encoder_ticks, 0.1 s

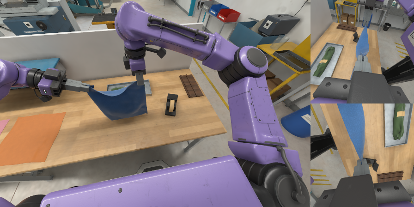R joints 110 18 96 86 -25 -128 27, 465 -6 307, 0 0 -100, 100 1 0, 2. L joints 126 77 62 105 0 -82 -48, 463 217 312, 1 -88 -47, -100 0 0, 3. Torso joints 758. Base. Head -10 55. Camera 121 -12 623, 56 -10 -82, -17 -98 0
3298,2250,3138,3030,1761,587,2358,2,3478,2927,2759,3245,2048,1114,1497,3,758,0,0,2048,1935,2674

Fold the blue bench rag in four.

3298,2249,3137,3030,1762,586,2358,3,3479,2926,2759,3245,2048,1114,1498,5,758,0,0,2048,1935,2674
